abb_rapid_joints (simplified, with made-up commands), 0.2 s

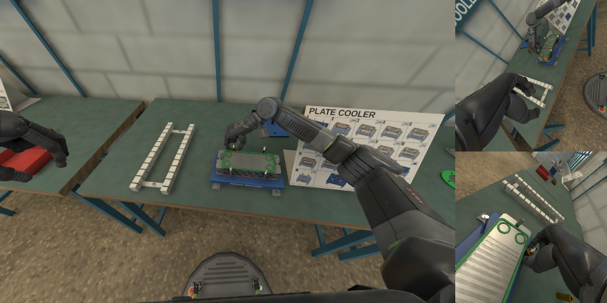R joints 70 29 -65 82 90 -68 -36, 519 -49 76, 1 3 -100, 17 99 3, 11, tips 16 29 124, 15 63 126, 6 45 63, -10 43 56, -22 41 51. L joints 117 96 -73 126 121 -88 -7, 269 331 311, 0 0 -100, -69 72 0, 34, tips 15 -22 124, 24 -71 125, 6 -71 125, -10 -40 66, -22 -39 60. Torso joints 299. Base. Head -3 46. Camera 89 -2 538, 67 -3 -74, -5 -100 0
T_ROB_R: MoveAbsJ [69.6,29.1,-65.2,82.3,90.2,-67.5,-36.0], v10, fine, tool0;
T_ROB_R: g_MoveTo 10.6;
T_ROB_R: Set_thumb [16.0,28.6,124.2];
T_ROB_R: Set_index [15.5,63.4,125.6];
T_ROB_R: Set_middle [6.2,45.1,62.9];
T_ROB_R: Set_ring [-10.4,43.0,55.9];
T_ROB_R: Set_little [-22.0,41.3,51.0];
T_ROB_L: MoveAbsJ [117.5,96.1,-72.9,126.3,120.9,-88.0,-6.5], v10, fine, tool0;
T_ROB_L: g_MoveTo 34.1;
T_ROB_L: Set_thumb [14.7,-22.1,124.2];
T_ROB_L: Set_index [23.6,-71.3,125.2];
T_ROB_L: Set_middle [6.2,-70.9,125.1];
T_ROB_L: Set_ring [-9.8,-40.0,66.1];
T_ROB_L: Set_little [-21.5,-38.8,59.6];
Set_torso [299.3];
Set_base [0.0,0.0,0.0];
Set_head [-2.7,46.1];

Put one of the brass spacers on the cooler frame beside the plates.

T_ROB_R: g_MoveTo 26.5;
T_ROB_R: Set_thumb [15.0,17.6,124.2];
T_ROB_R: Set_index [14.5,76.4,125.6];
T_ROB_R: Set_middle [6.3,44.1,69.9];
T_ROB_R: Set_ring [-10.4,41.0,61.9];
T_ROB_R: Set_little [-21.0,39.3,56.0];
T_ROB_L: g_MoveTo 33.6;
T_ROB_L: Set_thumb [14.7,-21.7,124.3];
T_ROB_L: Set_index [23.5,-70.9,125.2];
T_ROB_L: Set_middle [6.0,-70.8,125.2];
T_ROB_L: Set_ring [-9.9,-40.0,65.8];
T_ROB_L: Set_little [-21.3,-38.7,59.7];
Set_base [-0.1,0.2,0.0];
